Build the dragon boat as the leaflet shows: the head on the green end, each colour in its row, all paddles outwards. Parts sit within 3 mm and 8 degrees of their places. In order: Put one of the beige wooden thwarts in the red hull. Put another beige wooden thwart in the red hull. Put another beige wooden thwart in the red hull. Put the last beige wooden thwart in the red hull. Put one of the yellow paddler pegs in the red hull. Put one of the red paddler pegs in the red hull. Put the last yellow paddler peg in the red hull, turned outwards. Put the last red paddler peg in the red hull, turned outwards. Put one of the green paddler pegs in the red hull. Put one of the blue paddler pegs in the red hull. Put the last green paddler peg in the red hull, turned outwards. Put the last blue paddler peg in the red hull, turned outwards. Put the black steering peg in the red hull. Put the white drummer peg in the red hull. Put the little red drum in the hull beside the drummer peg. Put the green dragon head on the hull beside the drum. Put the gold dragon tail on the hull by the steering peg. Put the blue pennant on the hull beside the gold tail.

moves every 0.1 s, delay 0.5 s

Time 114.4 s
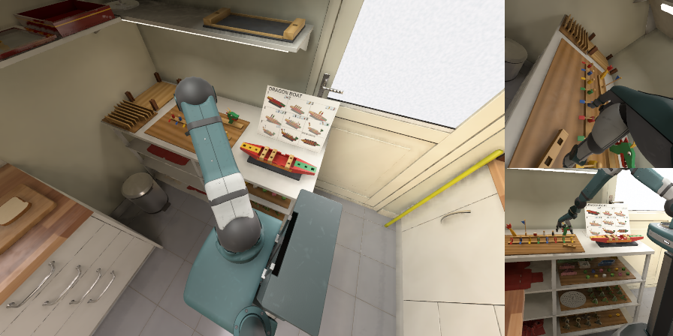C555 R426677436514598510443500582067t515491624i515602625m506544574e463565349 E435555

hold
hold
R500506500t500499500i500501500
R498515500t500497499i501503499
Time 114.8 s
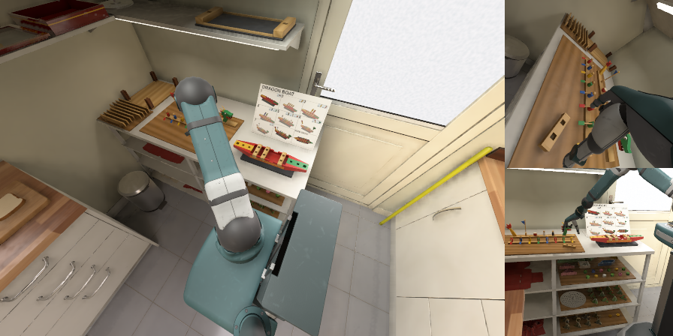C555 R426677436514598510443500582067t515491624i515602625m506544574e461565349 E435555

R496528501
R496537501
R497539501i500503499
R498535501500500500500
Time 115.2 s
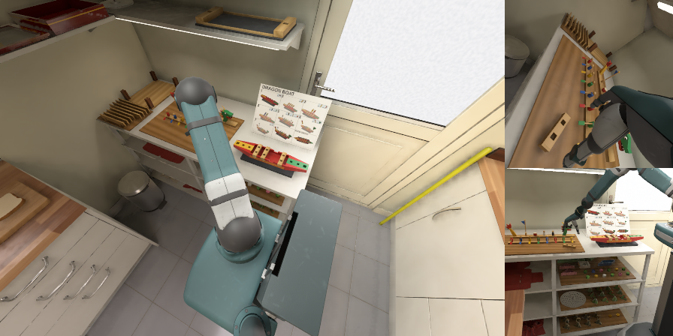C555 R426678436514598510443500582067t515491624i515602625m506544574e462565350 E435555

R500528501
R501522501
R501515501
R501509501
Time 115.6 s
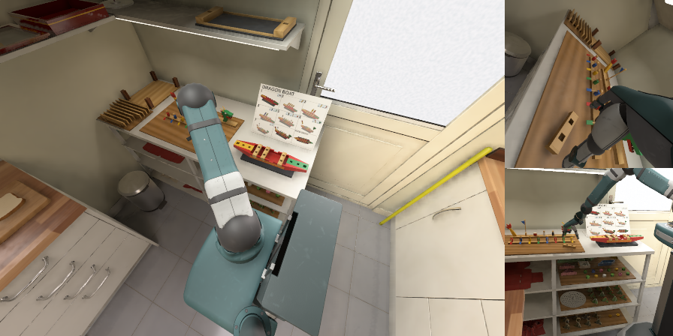C555 R425691436514599509443500582069t515488623i516601625m506544574e459575355 E435555

hold
hold
R500500500
hold
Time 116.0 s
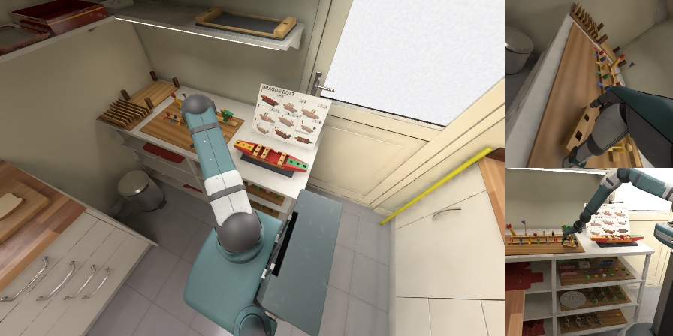C555 R425702437514599509443501582071t515488623i516603625m506544574e458583358 E435555

hold
hold
hold
hold
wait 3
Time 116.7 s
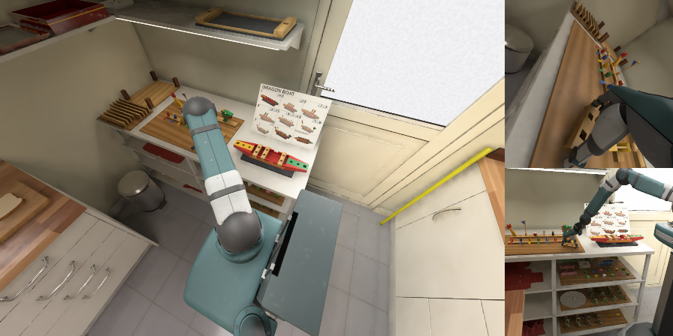C555 R425704437514599509443500582071t515488623i516604624m506544574e458584358 E435555

R502500500
R503500499501500500500
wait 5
Rt500508502i500495501
Rt500510502i500494501
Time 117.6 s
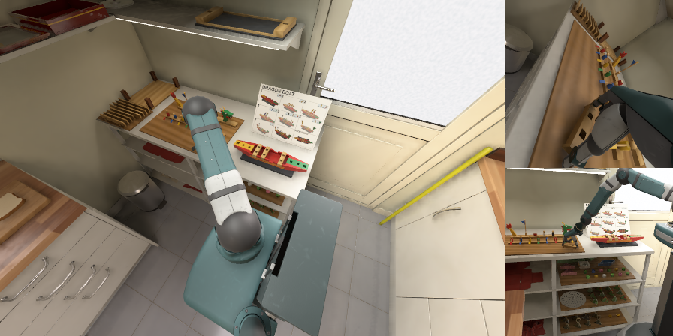C555 R426704437514598510443500582071t515488623i516604624m506544574e458583358 E435555

Rt500509501
Rt500508502i500497501m500500499
Rt500515503i500490502m500500497
R500500500t500521503i500483503
Rm500500497
Rm500500497
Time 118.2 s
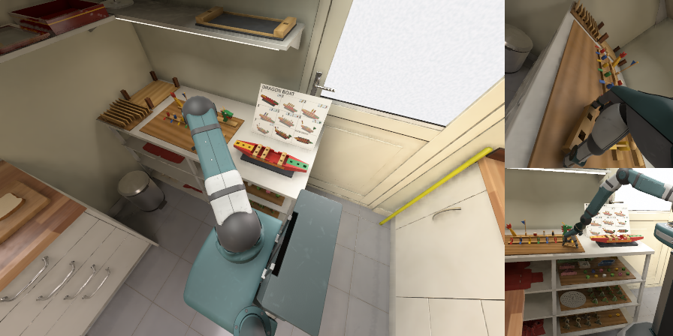C555 R426704437514598510443499582065t515492624i516600626m506544574e458583358 E435555

Rm500500497
Rm500500497
hold
Rt501517502m500500497
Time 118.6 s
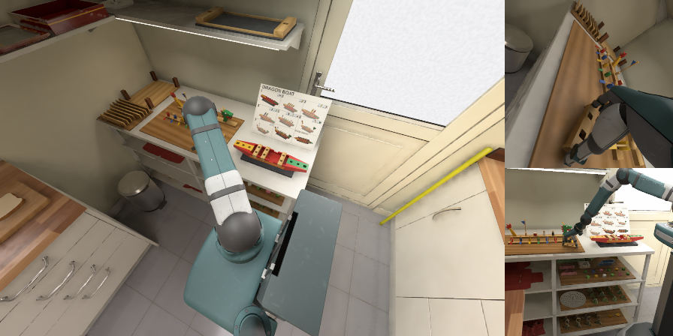C555 R426704437514598510443500582063t515494624i515600626m506544571e458583358 E435555

hold
R500499500m500500497
R500495500
R500489500
R501481499m500501498
R504475498499501500500
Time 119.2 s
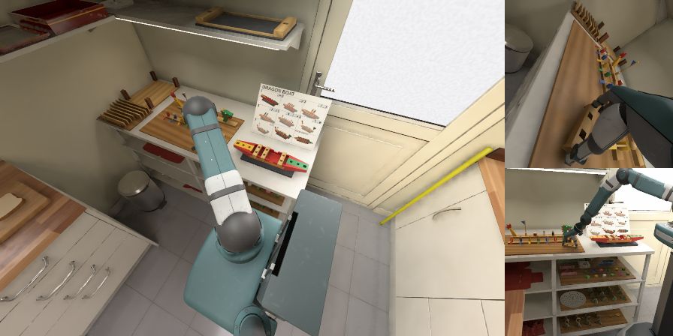C555 R426704437514598510443500582063t515495624i515600626m506544566e458583358 E435555

R513468496499503500500
R523462494499504501500
R532463491500506501500
R538469489499508501500
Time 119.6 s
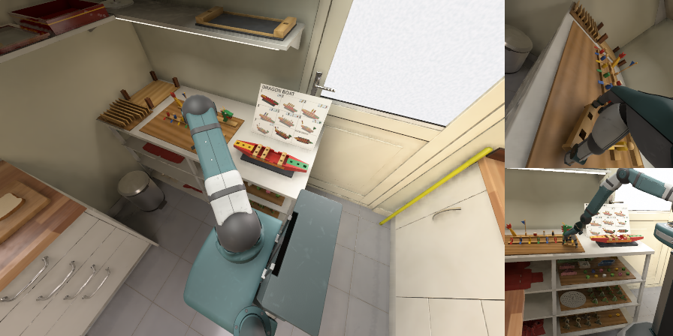C555 R426701437514598510443500582063t515495624i515600626m506544564e459580357 E435555

R543478487499509501500
R548485487499510501500
R551493486498511501500
R551497486498511501500
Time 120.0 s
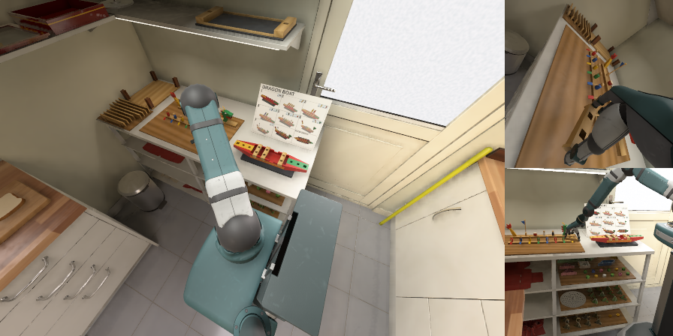C555 R433686435514599509447499585063t515495624i515600626m506545563e465566351 E435555

R551500486499512501500
R552500485499512501500
R552500485499512501500
R552500485500513501500
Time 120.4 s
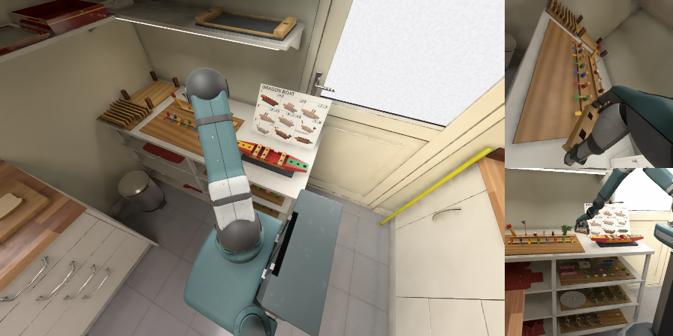C555 R452677429513599507460499592063t515495624i515600626m506545563e474556346 E435555

R552500485500513502500
R552500485499513501500
R552500485499513501500
R553500486500514501500
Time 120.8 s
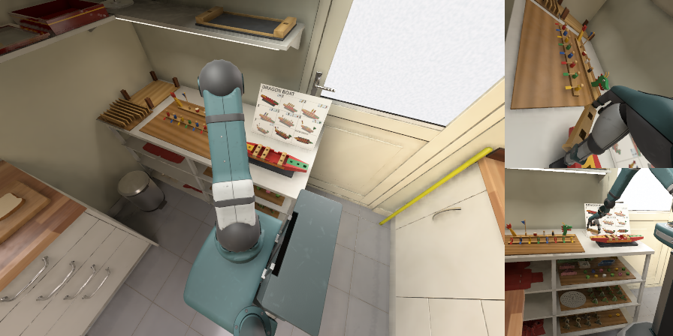C555 R473677422511599503476500597063t515495624i515600626m506545563e483552343 E435555

R553500485500514501500
R552501484499514501500
R552502484500514501500
R552504485500514501500
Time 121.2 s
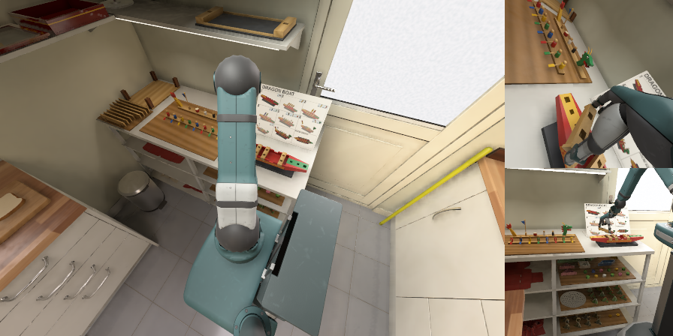C555 R494677415508600501496500600063t515495624i515600626m506545563e493549340 E435555

R550507485500513501500
R547509486500512501500
R539510488500510501500
R530509491500508501500
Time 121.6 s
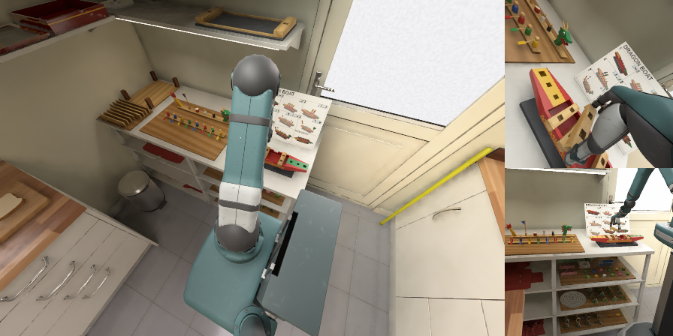C555 R516677409506600499517500599063t515495624i515600626m506545563e502548337 E435555

R521507493500505500500
R514504495500503500500
R507502497
R503501499
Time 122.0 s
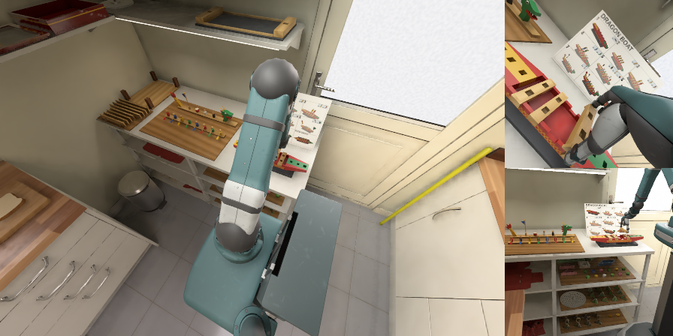C555 R535681403503600498535501593063t515495624i515600626m506545563e511551337 E435555

hold
hold
hold
B508500500
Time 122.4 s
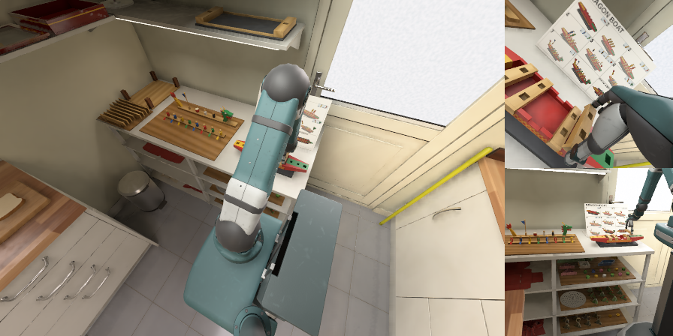C555 R543683400502600498542501591063t515495624i515600626m506545563e515552337 E435555

B523500500
B535500500
B537500500
B528500500
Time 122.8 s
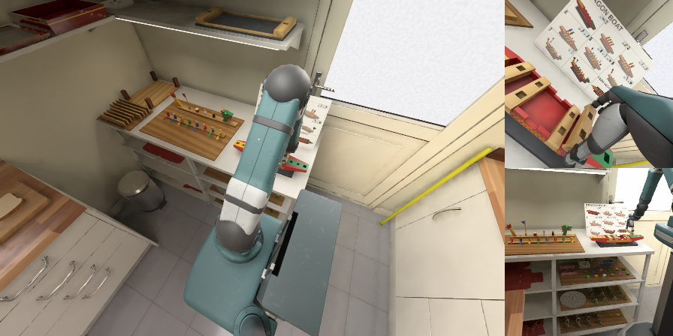C555 R544683400502600498542501591063t515495624i515600626m506545563e515552337 E435555

hold
hold
B500500500
R495502503
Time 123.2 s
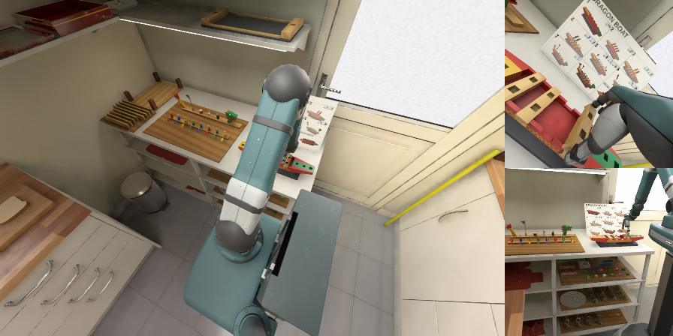C555 R544684400503600498542501591063t515495624i515600626m506545563e516552337 E435555

R489505506501499500500
R491508506
R494510504501499501500
R495510503
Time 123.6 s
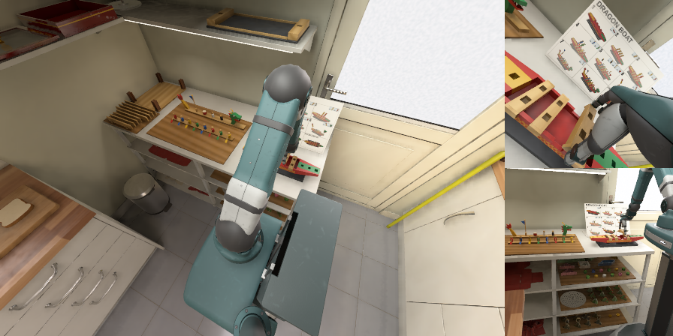C555 R543683400502600498542501591063t515495624i515600626m506545563e514552337 E435555

R497508501
R499504500
hold
hold
